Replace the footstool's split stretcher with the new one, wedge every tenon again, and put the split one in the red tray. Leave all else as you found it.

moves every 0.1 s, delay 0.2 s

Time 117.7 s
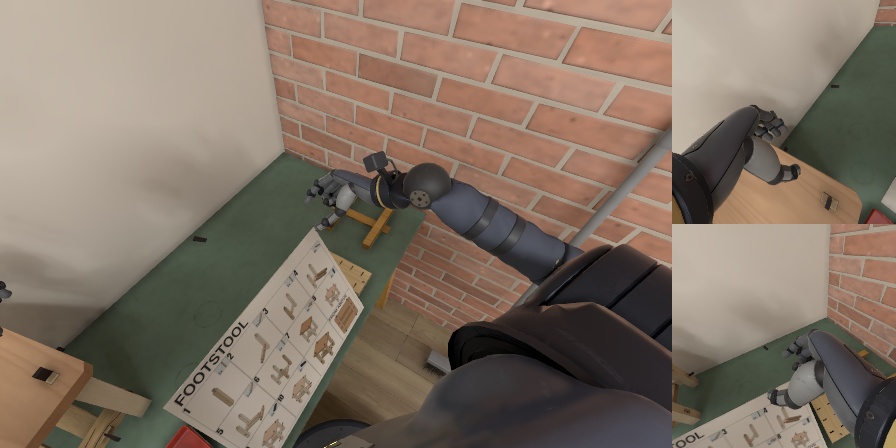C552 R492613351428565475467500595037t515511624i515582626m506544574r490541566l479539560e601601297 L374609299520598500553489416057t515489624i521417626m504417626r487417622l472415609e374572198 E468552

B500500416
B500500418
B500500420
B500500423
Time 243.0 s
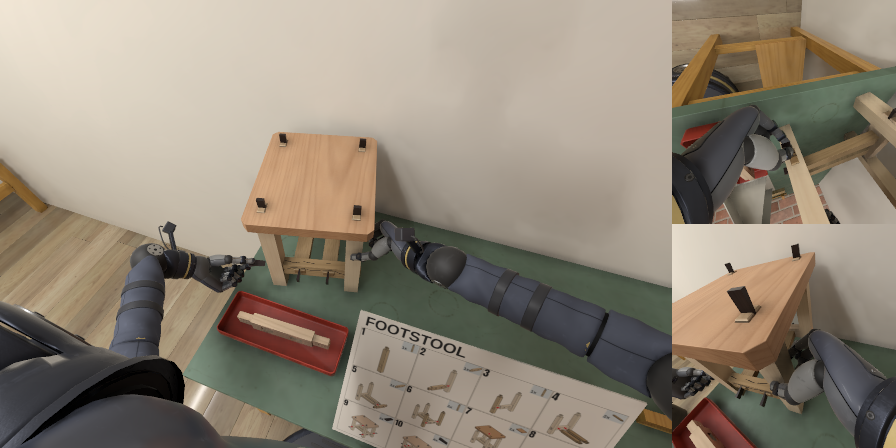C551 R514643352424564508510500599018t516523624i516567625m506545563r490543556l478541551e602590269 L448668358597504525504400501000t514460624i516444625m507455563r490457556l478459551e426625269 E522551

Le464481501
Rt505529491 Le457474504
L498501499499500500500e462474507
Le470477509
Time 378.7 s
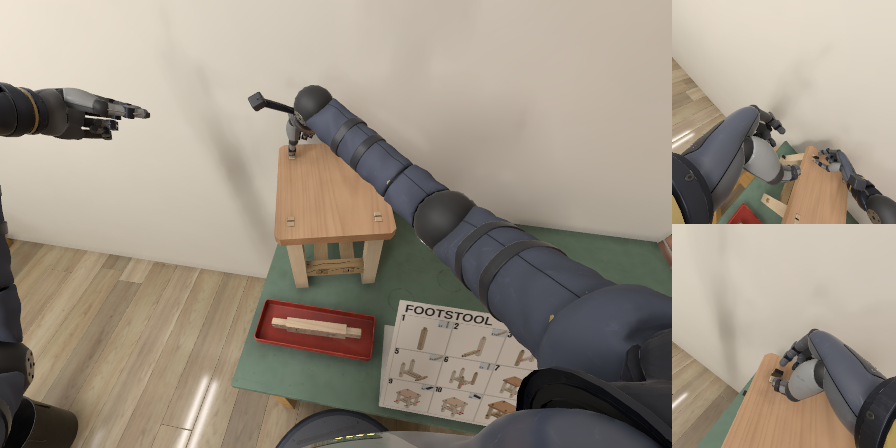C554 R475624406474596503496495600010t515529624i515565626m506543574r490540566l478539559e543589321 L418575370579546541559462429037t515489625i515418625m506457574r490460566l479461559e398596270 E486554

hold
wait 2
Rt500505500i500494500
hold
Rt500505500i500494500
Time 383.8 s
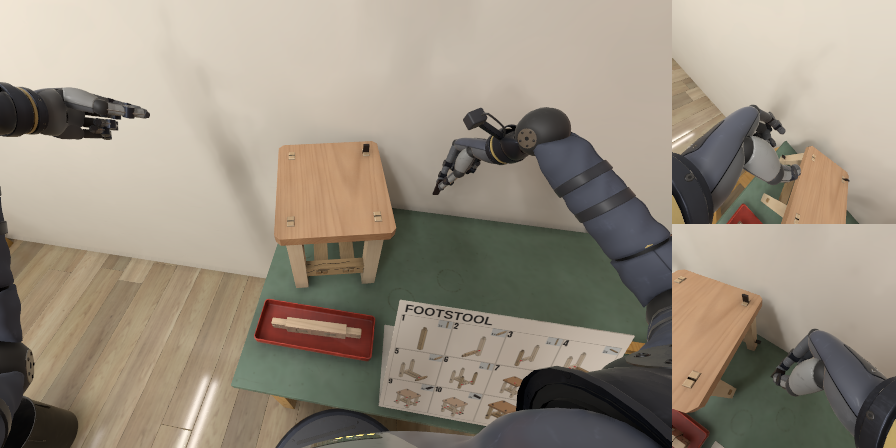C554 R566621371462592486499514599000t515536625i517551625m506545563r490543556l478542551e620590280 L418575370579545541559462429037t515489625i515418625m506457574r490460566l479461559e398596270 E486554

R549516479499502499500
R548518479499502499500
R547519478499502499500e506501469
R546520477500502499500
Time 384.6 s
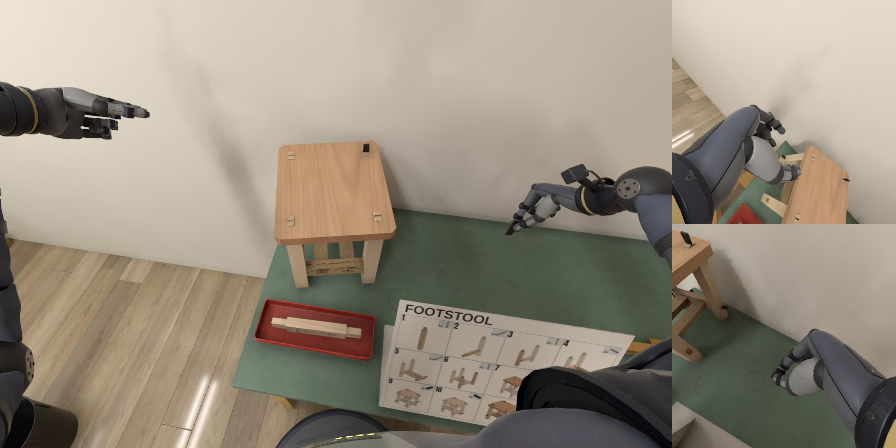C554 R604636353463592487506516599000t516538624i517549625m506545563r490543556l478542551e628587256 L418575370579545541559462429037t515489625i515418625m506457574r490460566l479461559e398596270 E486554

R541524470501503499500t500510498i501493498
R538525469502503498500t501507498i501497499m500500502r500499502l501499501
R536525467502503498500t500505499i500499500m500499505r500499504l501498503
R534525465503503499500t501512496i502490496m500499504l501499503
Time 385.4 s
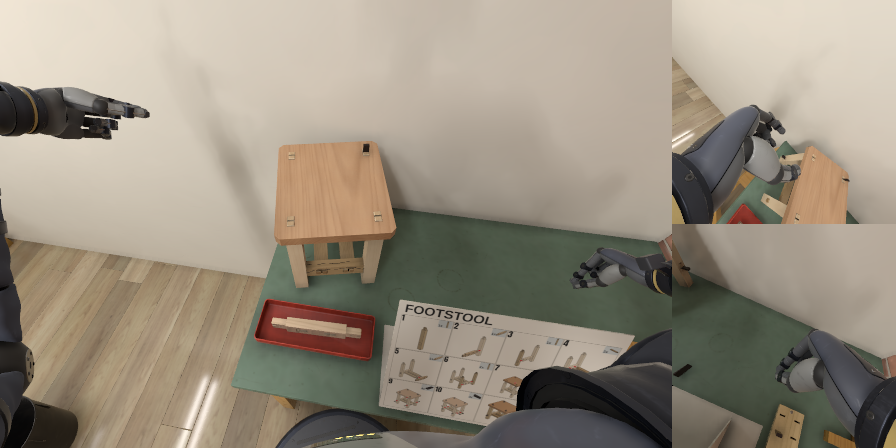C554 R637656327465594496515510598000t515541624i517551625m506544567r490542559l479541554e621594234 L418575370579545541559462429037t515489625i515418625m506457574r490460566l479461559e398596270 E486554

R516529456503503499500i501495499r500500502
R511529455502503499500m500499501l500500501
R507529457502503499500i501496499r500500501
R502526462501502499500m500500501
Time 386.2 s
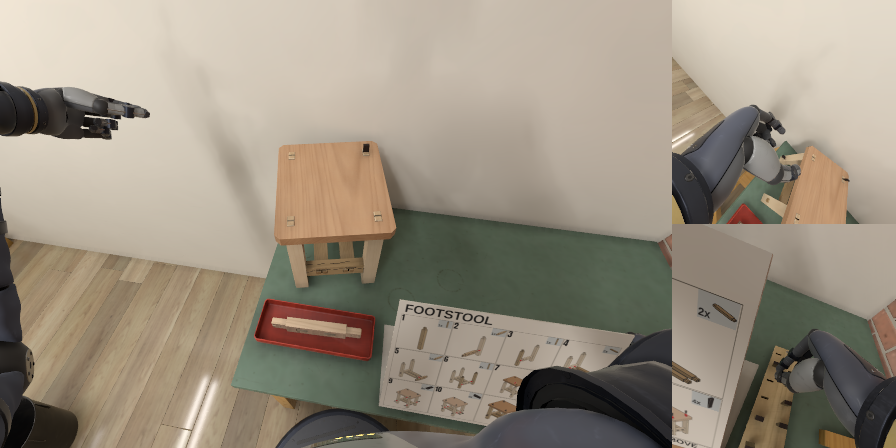C554 R648680293467594505524503597000t515541624i518552626m506544568r490542560l478541554e607603218 L418575370579545541559462429037t515489625i515418625m506457574r490460566l479461559e398596270 E486554

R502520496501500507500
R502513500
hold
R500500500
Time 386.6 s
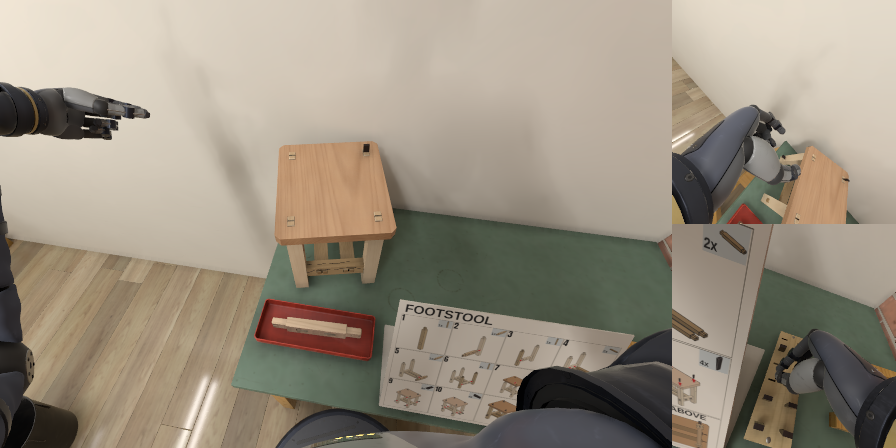C554 R647688287463593505524504597000t515541624i518552626m506544568r490541560l478541554e606605222 L418575370579545541559462429037t515489625i515418625m506457574r490460566l479461559e399596270 E486554

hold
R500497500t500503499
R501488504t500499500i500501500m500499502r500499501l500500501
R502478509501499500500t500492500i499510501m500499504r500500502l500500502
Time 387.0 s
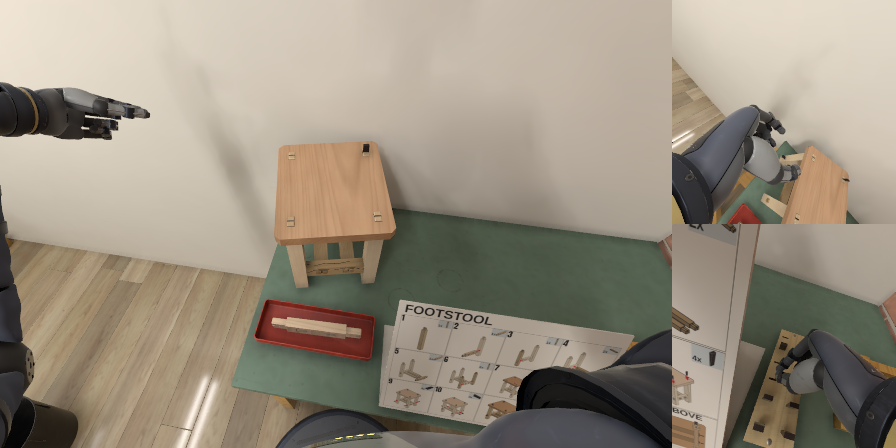C554 R647689287462592505524505597000t515541624i518552626m506544568r490541560l478541554e606606223 L418575370579545541559462429037t515489625i515418625m506457574r490460566l479461559e398596270 E486554

R503473520503498500500t500487500i498517501m500500506r500500502l500500503
R503473531504497500500i498513500r500500502l500500502
R499474540504496500500t500493500r500500502l500500502
R494474545504496499500t500498500i499501499r500500502
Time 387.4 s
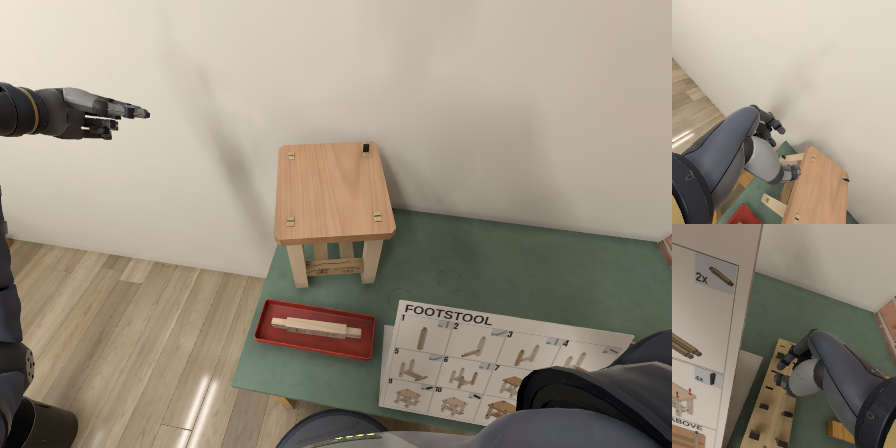C554 R648681292462592506522503597002t515534624i517560627m506543572r490541562l478540556e607603221 L418575370579546541559462429037t515489625i515418625m506457574r490460566l479461559e398596270 E486554

R487474545504497498500r500500502
R481475543504498498500l501499501
R475476541503499498500t500501500r500499501e505497505
R471478540502500498500r500499501
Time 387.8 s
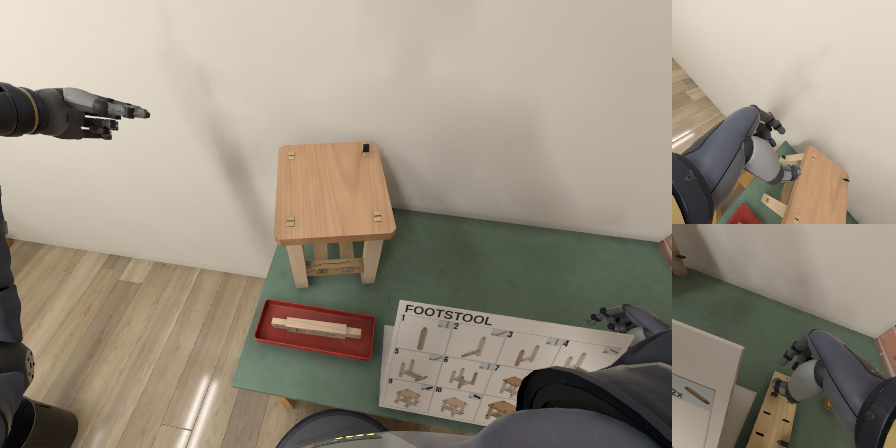C554 R646670310463592509517497598013t515527624i515566626m506544574r490541564l478540558e611603226 L418575370579546541559462429037t515489625i515418625m506457574r490460566l479461559e398596270 E486554

R467480537502500498500l500499501
R465481536502500498500
R463482535
R461483534501500499500
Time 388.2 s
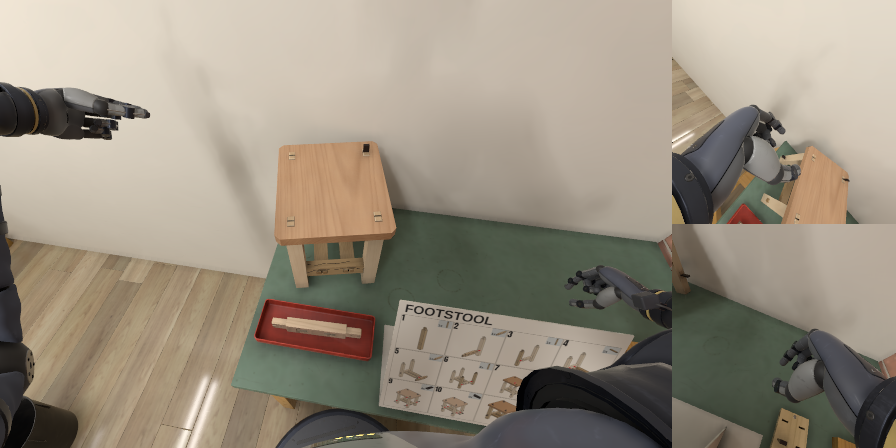C554 R634661327466593512516493598012t515528624i515566626m506544574r490540566l479539559e613602229 L418575370579546541559462429037t515489625i515418625m506457574r490460566l479461559e398596270 E486554

R460483532502500498500
R459482532
R459482531502500499500
R460482531
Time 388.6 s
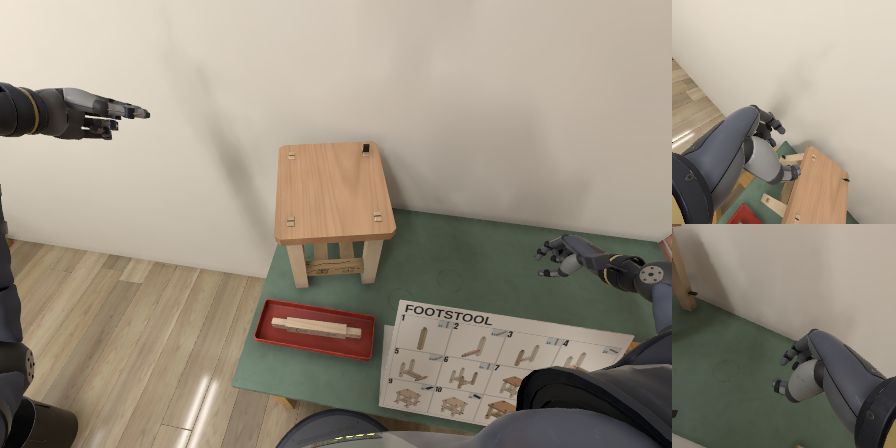C554 R618653342468594514516491598012t515528624i515566626m506544574r490540566l478539560e614602234 L418575370579546541559462429037t515489625i515418625m506457574r490460566l479461559e398596270 E486554

R460482530502499500500
R460481531503499500500
R461480531503498500500
R461480531503497501500
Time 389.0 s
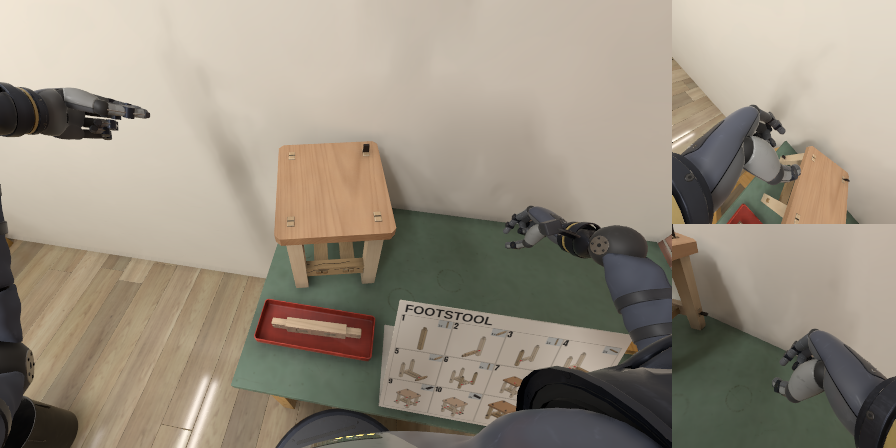C554 R600646355469594516515488598012t515528624i515566626m506544574r490540566l478539560e612606244 L418575370579546541559462429037t515489625i515418625m506457574r490460566l479461559e398596270 E486554

R461480530503497501500
R461480530502497500500
R460480531502497500500
R460481531501497500500
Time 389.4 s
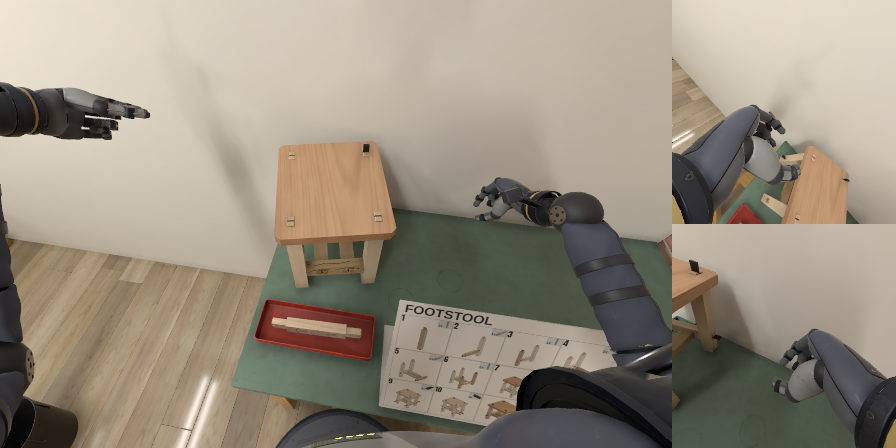C554 R584637369468593519512484598012t515528624i515566626m506544574r490540566l478539560e608610258 L418575370579546541559462429037t515489625i515418625m506457574r490460566l479461559e398596270 E486554

R459482530501496500500
R458482529500496500500
R458483529499496499500
R457484529499497498500
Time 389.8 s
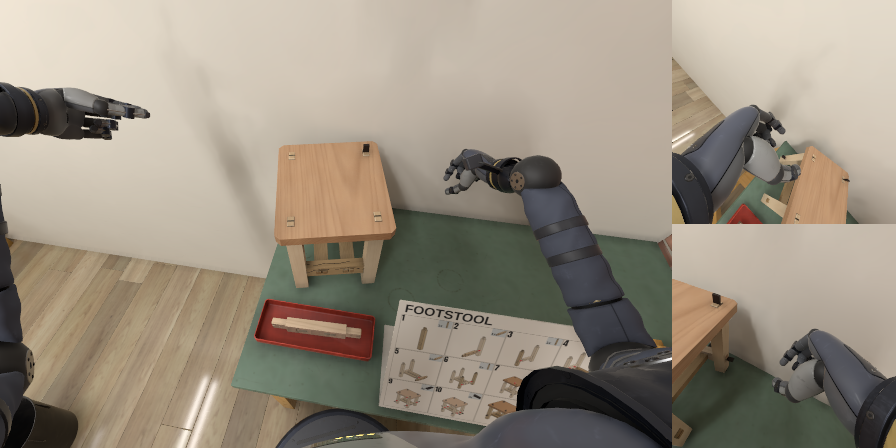C554 R566629382468593518507483598012t515528624i515566626m506544574r490540566l478539560e601611275 L418575370579546541559462429037t515489625i515418625m506457574r490460566l479461559e398596270 E486554

R456485529498497498500
R455487528497497498500
R456488527497497497500
R458490525496497496500
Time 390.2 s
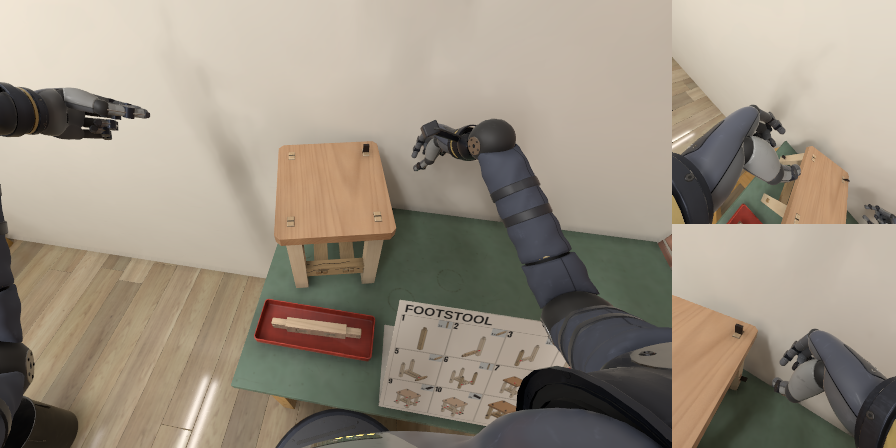C554 R548623394469594514501485599012t515528624i515566626m506544574r490540566l478539560e589609293 L418575370579546541559462429037t515489625i515418625m506457574r490460566l479461559e398596270 E486554

R463492521496498496500
R469494518497499497500
R475495514497499498500
R480496511498499498500
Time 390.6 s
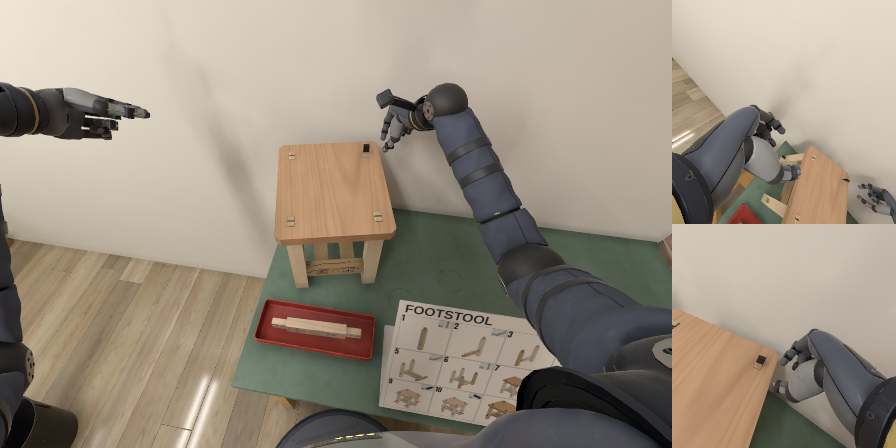C554 R530619405473596507496491600012t515528624i515566626m506544574r490540566l478539560e575603308 L418575370579546541559462429037t515489625i515418625m506457574r490460566l479461559e399596270 E486554

R489498506
hold
R500500499500500500500
hold
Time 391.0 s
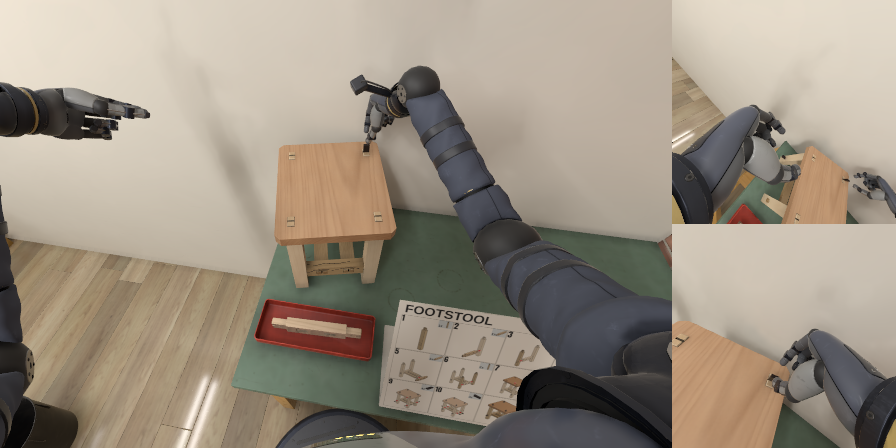C554 R522617410476597504495495600012t515528624i515566626m506544574r490540566l478539560e567598314 L418575370579546541559462429037t515489625i515418625m506457574r490460566l479461559e399596270 E486554

R500501500
R501508501499500501500
R502515501499500502500
R502518500499500502500
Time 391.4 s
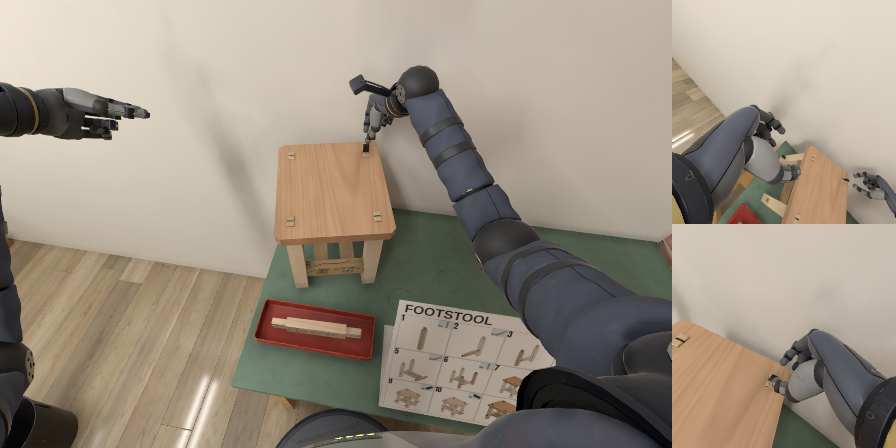C554 R522617410476597504495495600012t515528624i515566626m506544574r490540566l478539560e567598315 L418575370579546541559462429037t515489625i515418625m506457574r490460566l479461559e398596270 E486554

R502517500499500502500
R501514500
R500511500
R500506500
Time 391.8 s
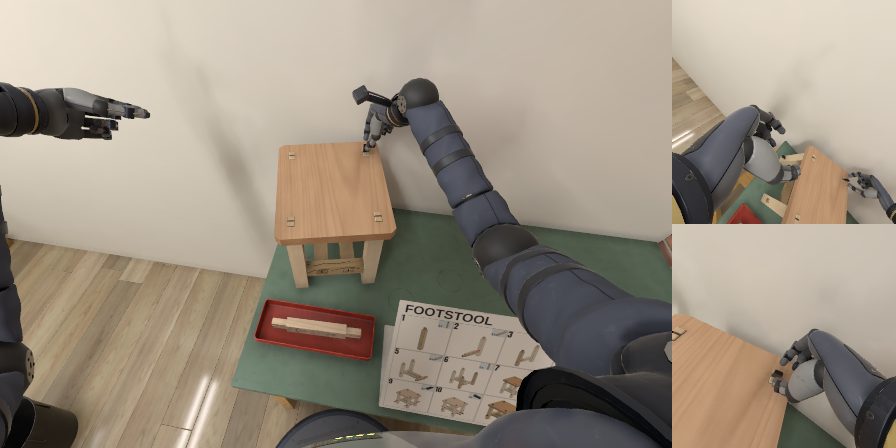C554 R522624410473596502495497600012t515528624i515566626m506544574r490540566l478539560e567600313 L418575370579546541559462429037t515489625i515418625m506457574r490460566l479461559e398596270 E486554

hold
hold
Rt501503500i500497500
Ri500496500
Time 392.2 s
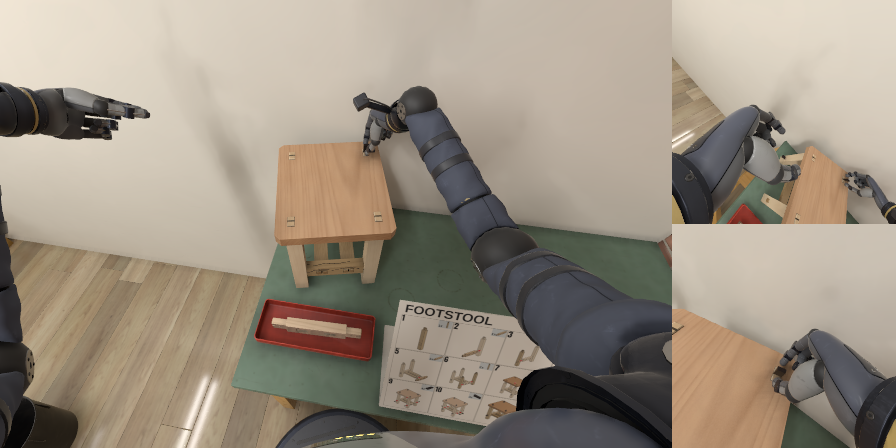C554 R523627410473596502495497600012t515528624i515566626m506544574r490540566l478539560e567600312 L418575370579545541559462429037t515489625i515418625m506457574r490460566l479461559e398596270 E486554

Rt500503500i500496500
Rt500503500i500496500
Ri501496500
Rt500503500i500496500
Ri501496500
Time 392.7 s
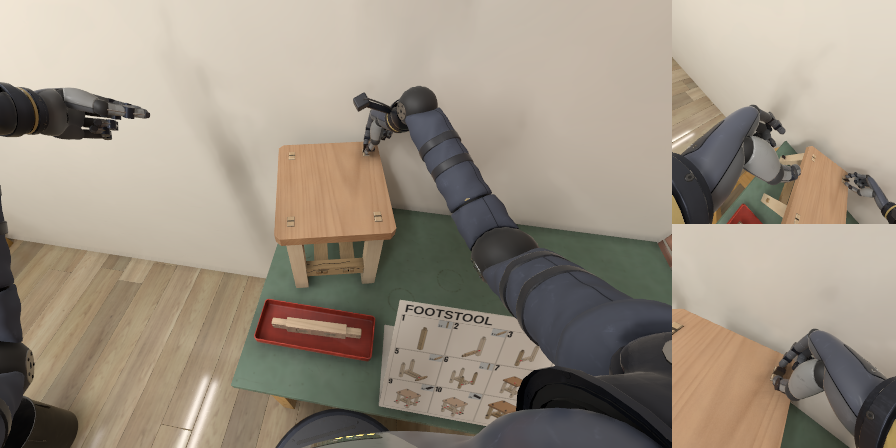C554 R523627410473596502495497600006t515532624i515561626m506544574r490540566l478539560e567600312 L418575370579546541559462429037t515489625i515418625m506457574r490460566l479461559e398596270 E486554

Rt500503500i500495500
Rt500503501i501495500
Ri501495500
Rt500504500i500498499
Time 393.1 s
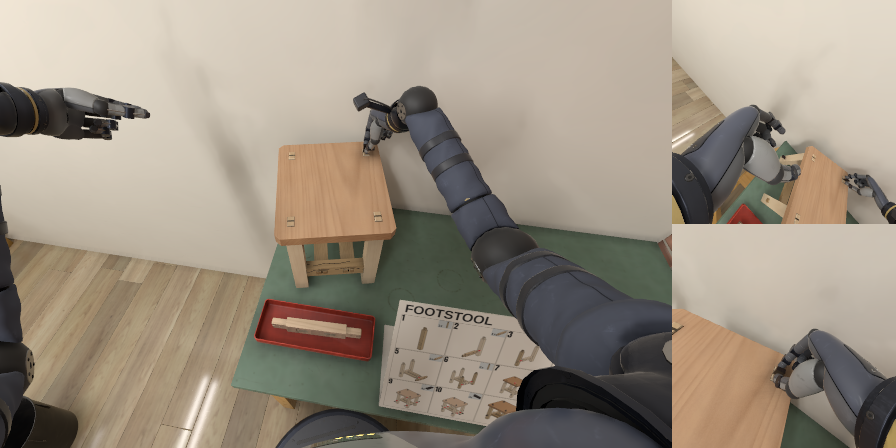C554 R523627410473596502495497600001t515535624i516557626m506544574r490540566l478539560e567600312 L418575370579546541559462429037t515489625i515418625m506457574r490460566l479461559e398596270 E486554

Rt500502499i500496499
Rt500506498i501492497m500500499r500500499l500501499
Rt501510496i502489496m500500497r500500497l501500497
R500500499t501512496l501501497
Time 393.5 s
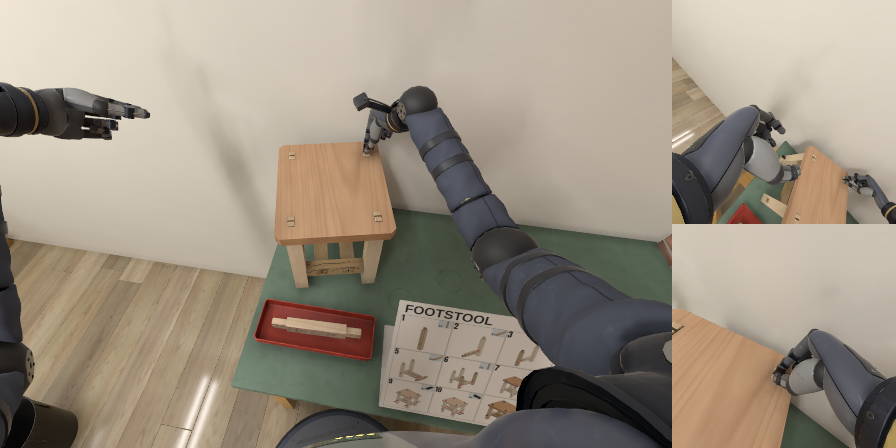C554 R523627410473596502495496600000t515536625i516554626m506544574r490540566l478539560e567600312 L418575370579546541559462429037t515489625i515418625m506457574r490460566l479461559e398596270 E486554

Rm500500497r500500497
Ri501492497m500500497r500500497l501501497
Rm500500497
R500500499m500500497r500500497
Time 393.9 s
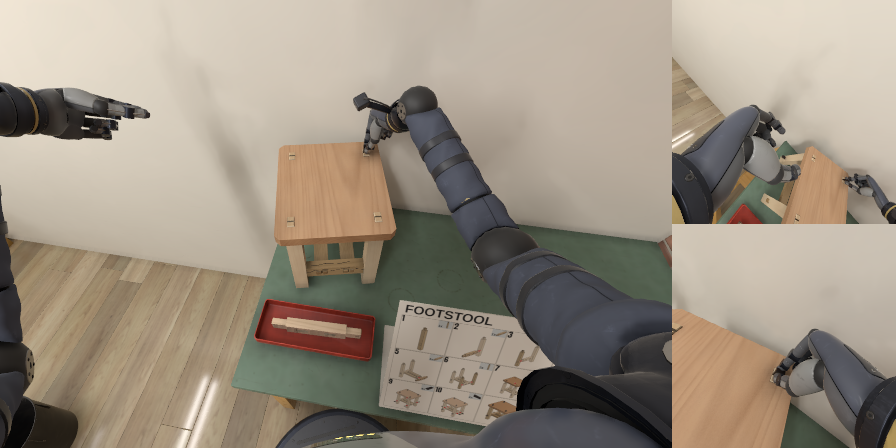C554 R523627410473596502495497600000t515536624i517551625m506544571r490540563l479540557e567600312 L418575370579546541559462429037t515489625i515418625m506457574r490460566l479461559e398596270 E486554

Rm500500497r500500497l500500498
R500497499
R500494499m500500497r500501497l500500498
R500490500
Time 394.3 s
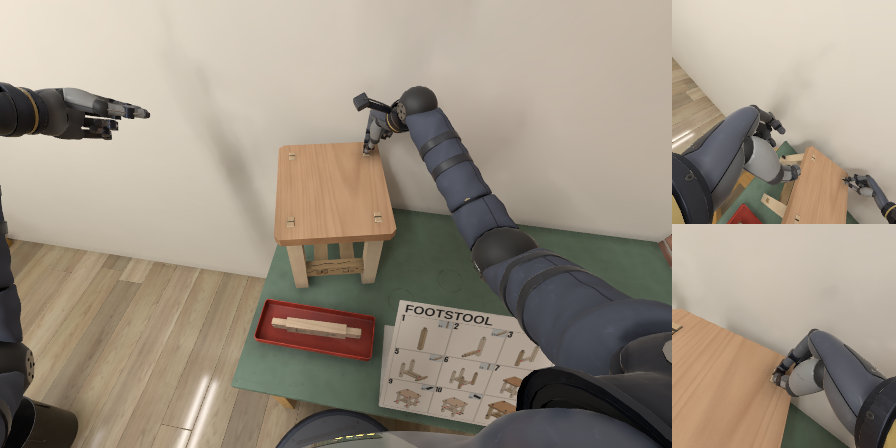C554 R523627410473596502495497600000t515536624i517551625m506544567r490540559l479540554e567600312 L418575370579546541559462429037t515489625i515418625m506457574r490460566l479461559e398596270 E486554

R500487499m500500497l500501498
R500485499
R501485500i501493497m500501498r499501499
R501490500
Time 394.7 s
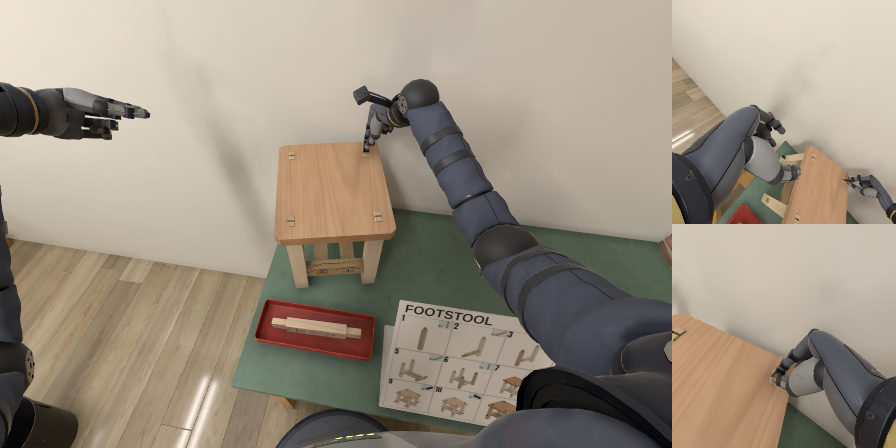C554 R522623410473596502495496600000t515535625i517551625m506544564r491541557l479541552e567600313 L418575370579545541559462429037t515489625i515418625m506457574r490460566l479461559e398596270 E486554

hold
Rr500502499l500501500
hold
R499500500
hold
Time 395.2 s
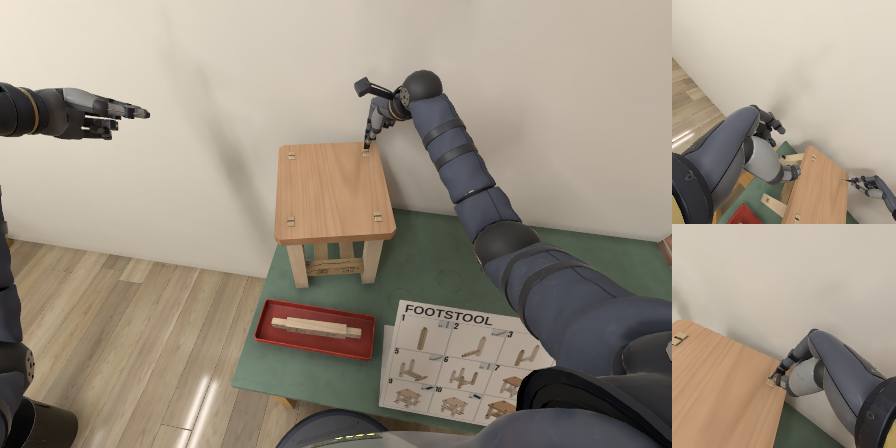C554 R523620410473596502495496600000t515535625i517551625m506545563r490542556l478542551e567598314 L418575370579546541559462429037t515489625i515418625m506457574r490460566l479461559e398596270 E486554

R502496499
R508489496t502511497i501494498
R518489490499501500500i501495498
R530497482498501500500
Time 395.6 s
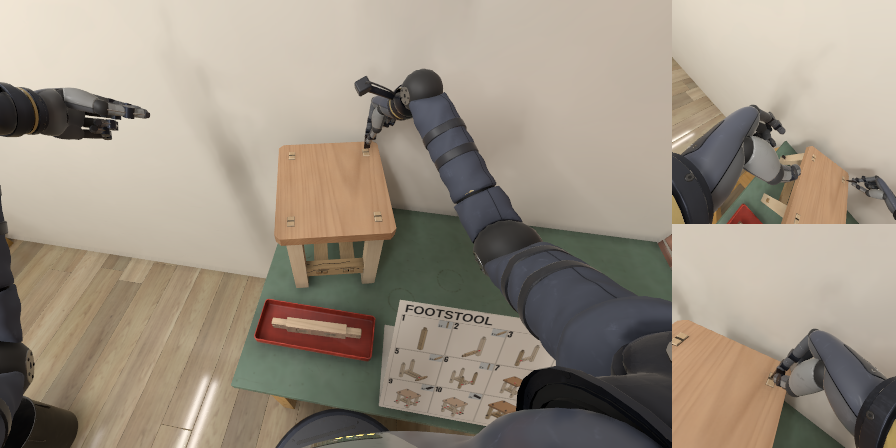C554 R523618409473596502495497600000t515535625i517551625m506545563r490543555l478542551e568598314 L418575370579545541559462429037t515489625i515418625m506457574r490460566l479461559e399596270 E486554

R539504476498501500500
R544508473498501501500
R545510472498502501500
R544511472498502501500i501496498r500500501
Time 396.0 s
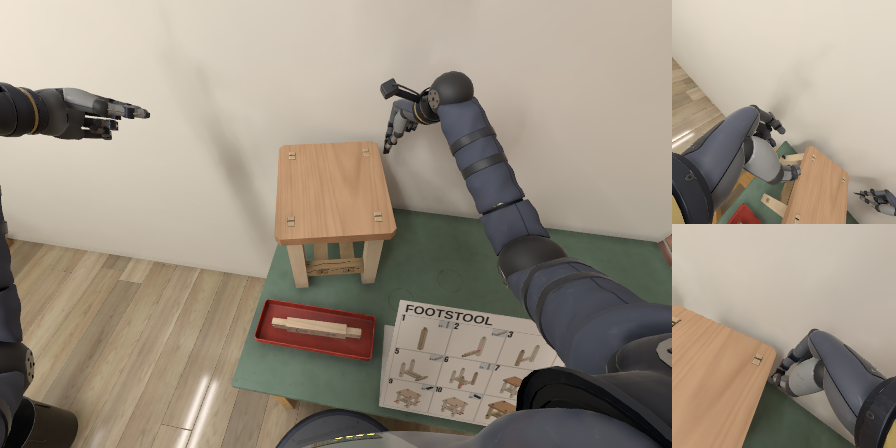C554 R539618400473596500497499600000t515535625i517551625m506545563r490543555l478542551e580603306 L418575370579545541559462429037t515489625i515418625m506457574r490460566l479461559e398596270 E486554

R543512471498502502500m500500501
R543513471498503502500
R543515470499503502500
R543516470499503502500
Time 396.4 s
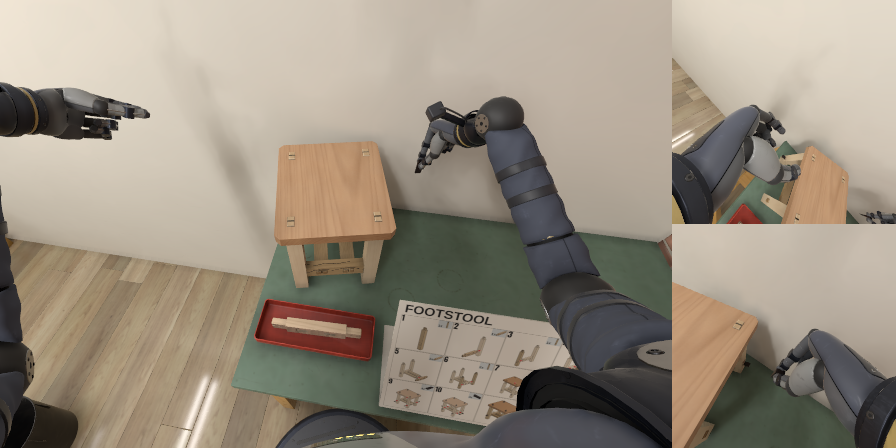C554 R555623389471596499500501600000t515535625i517551625m506545563r490543556l478542551e591606296 L418575370579545541559462429037t515489625i515418625m506457574r490460566l479461559e398596270 E486554

R542516470499504503500
R541516470499504503500
R541518470500504502500e515504460
R540519470500504502500e511504460
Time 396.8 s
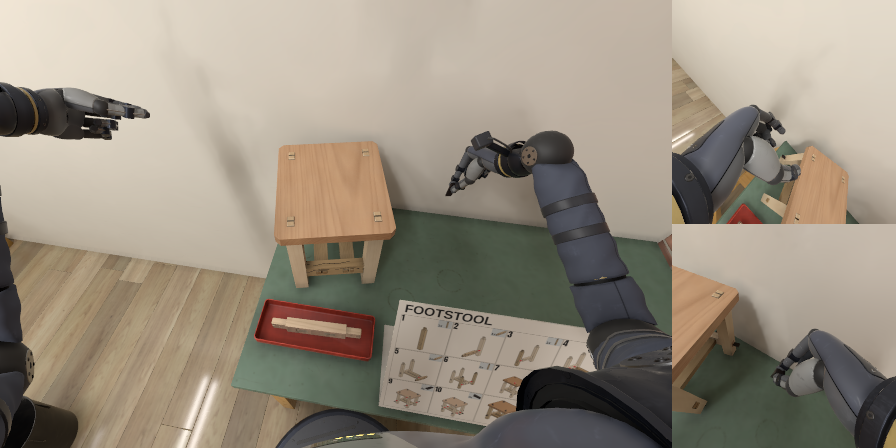C554 R573629376467594500506502600000t515535625i517551625m506545563r490543556l478542551e602608279 L418575370579545541559462429037t515489625i515418625m506457574r490460566l479461559e398596270 E486554

R540519469500504502500e509502461
R540519469500503502500e507500462
R539520468500503502500
R539520468500504502500
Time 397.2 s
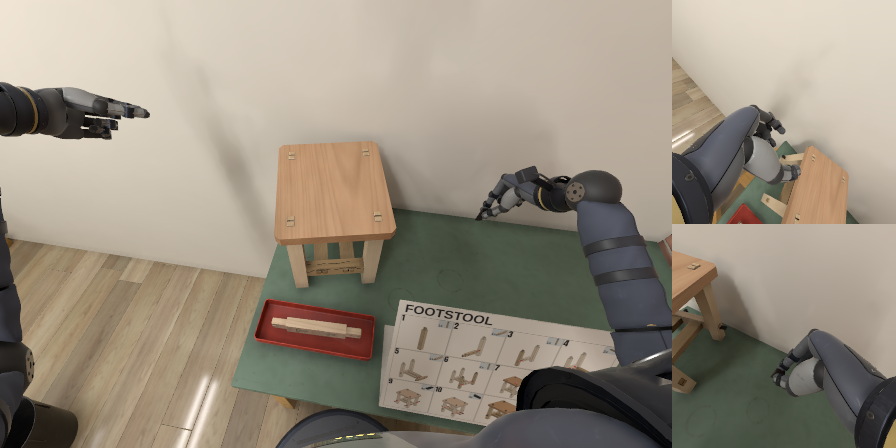C554 R590637363464593503511501599000t515535625i517551625m506545563r490543556l478542551e608609262 L418575370579545541559462429037t515489625i515418625m506457574r490460566l479461559e398596270 E486554

R539520469500504502500
R538520469500503501500
R538521468500502500500
R537521467500502500500
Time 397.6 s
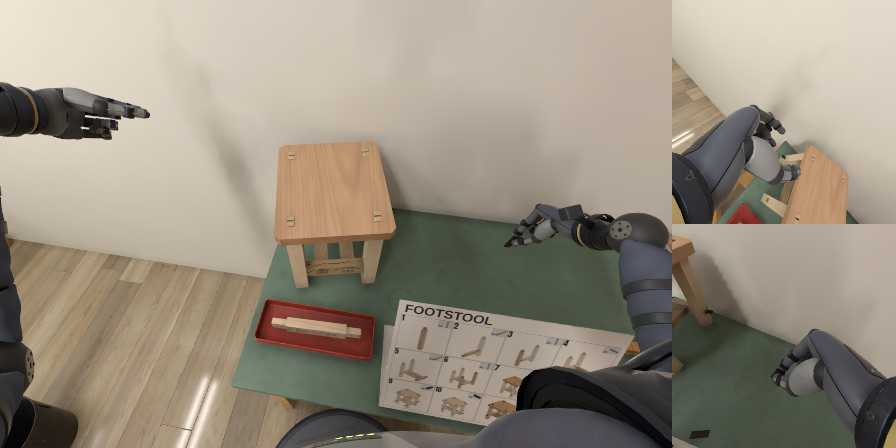C554 R607645350461592505516501599000t515535625i517551625m506545563r490543556l478542551e609609247 L418575370579545541559462429037t515489625i515418625m506457574r490460566l479461559e398596270 E486554

R537521467
R536521467500501499500
R535521467500501498500
R534521466500500497500
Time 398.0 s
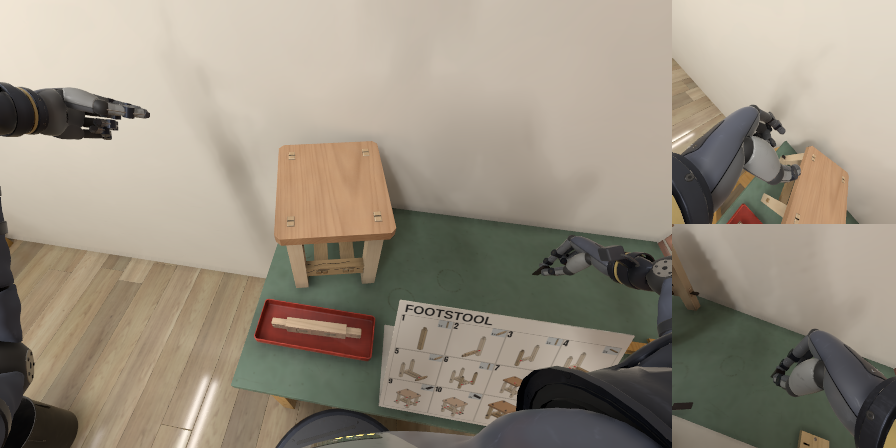C554 R623654336462592506519501598000t515535625i517551625m506545563r490543556l478542551e609608236 L418575370579545541559462429037t515489625i515418625m506457574r490460566l479461559e398596270 E486554

R533522464500500497500
R531522463500500497500
R528523462499500497500
R524524460499500497500
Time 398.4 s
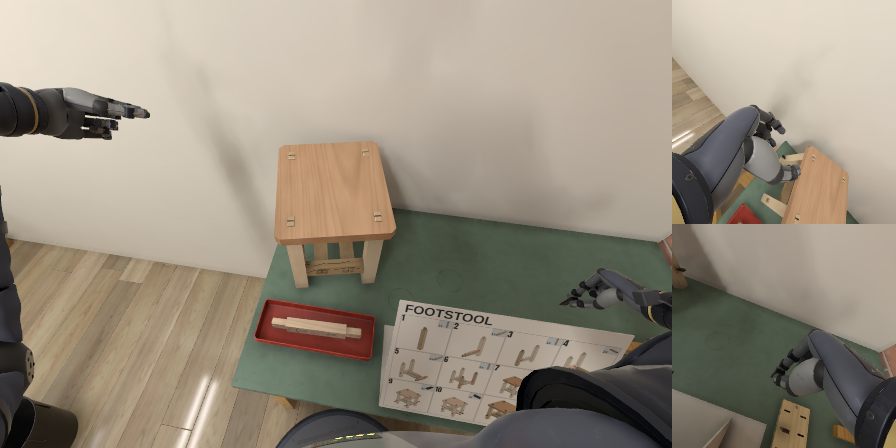C554 R638664321465593507519500598000t515535625i517551625m506545563r490543556l478542551e608607230 L418575370579545541559462429037t515489625i515418625m506457574r490460566l479461559e398596270 E486554

R518525458499501497500
R512526458499502498500
R506524460499503499500
R500520466499504500500
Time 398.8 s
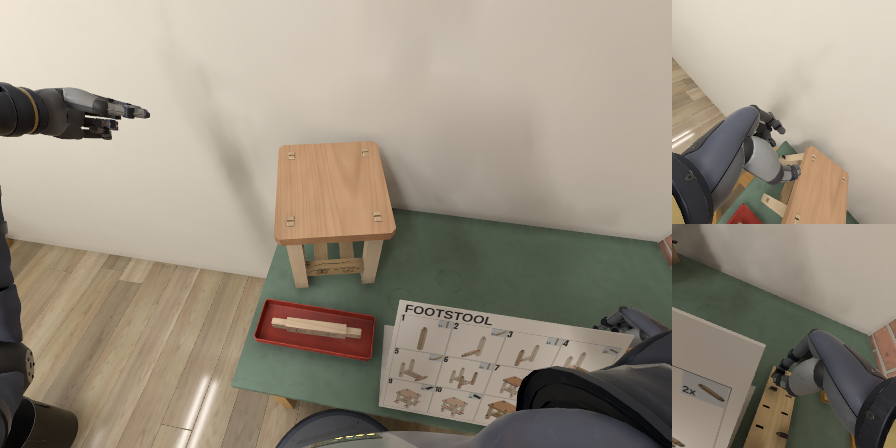C554 R647674303469595506520500598000t515535625i517551625m506545563r490543556l478542551e606607225 L418575370579546541559462429037t515489625i515418625m506457574r490460566l479461559e398596270 E486554

R497517473499504501500t503511496
R496515478499504501500
R497515485500502503500
R500519493501501506500
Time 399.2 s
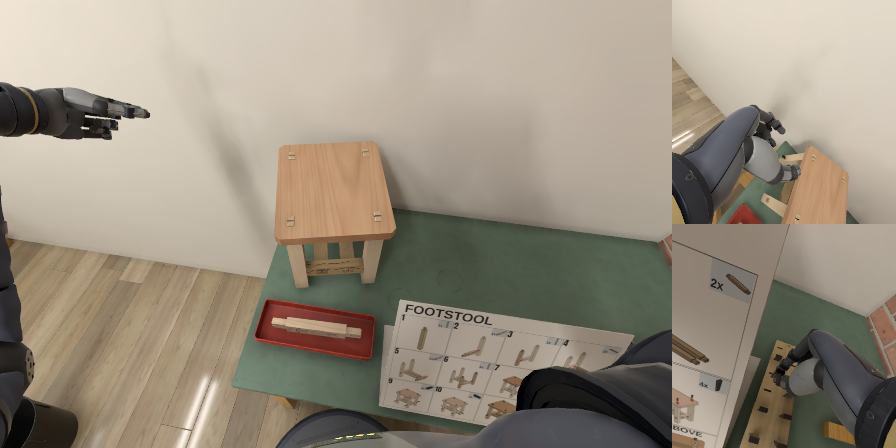C554 R647682290469595507525501597000t515535625i517551625m506545563r490543556l478542551e601608220 L418575370579545541559462429037t515489625i515418625m506457574r490460566l479461559e398596270 E486554

R502517499501500506500
hold
hold
R500499500
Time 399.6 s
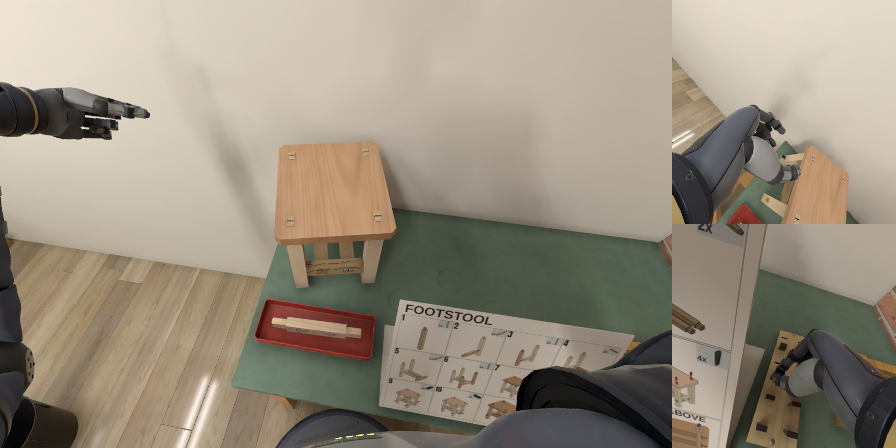C554 R647689287462592508527502596000t516535624i517551625m506545563r490543556l478542551e600610223 L418575370579546541559462429037t515489625i515418625m506457574r490460566l479461559e398596270 E486554

hold
R501501500
R501503501500499501500
R501505501500498502500
